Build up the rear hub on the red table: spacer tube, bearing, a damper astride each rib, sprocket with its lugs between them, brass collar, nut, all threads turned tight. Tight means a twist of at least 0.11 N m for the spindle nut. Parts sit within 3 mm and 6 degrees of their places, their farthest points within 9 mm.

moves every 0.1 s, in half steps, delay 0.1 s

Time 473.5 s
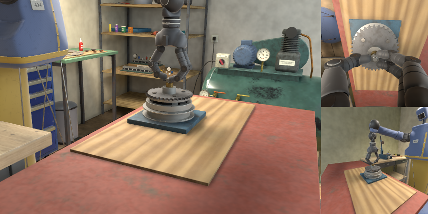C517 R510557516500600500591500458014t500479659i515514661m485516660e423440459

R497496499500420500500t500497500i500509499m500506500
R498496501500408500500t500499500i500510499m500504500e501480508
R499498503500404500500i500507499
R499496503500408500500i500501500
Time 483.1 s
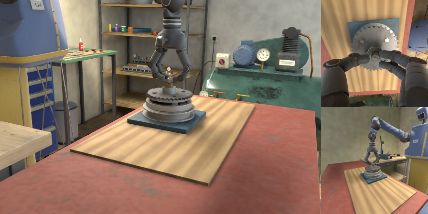C517 R511557516500600500411500545023t500477659i515522660m485522660e425419470

R499496504500400500500
R499496503500398500500e508472527
R499496503500396500500
R498496505500396500500
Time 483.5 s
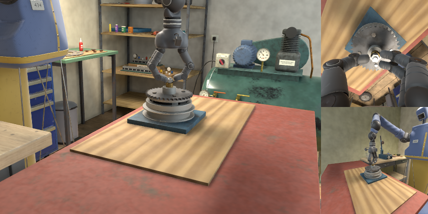C517 R511557516500600500402500481023t500477659i515522660m485522660e426412476

R498498505500400500500e506476530
R499496503499404498500e504482522
R497496503499404498500e503494508
R497496503500404500500e504504499
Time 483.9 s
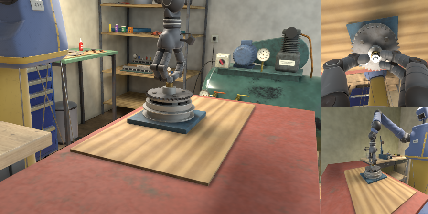C517 R511557516500600500448500414023t500477659i515522660m485522660e427406483

R497498503500410500500e503514490
R497498503500422500500e499532473
R496496501500440500500e497544461
R497498503500466500500e499538468
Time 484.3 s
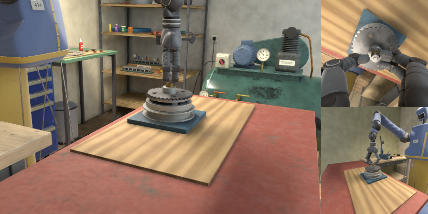C517 R511557517500600500508500400023t500477659i515522660m485522660e426407480

R497498503500488500500e504528482
hold
hold
hold
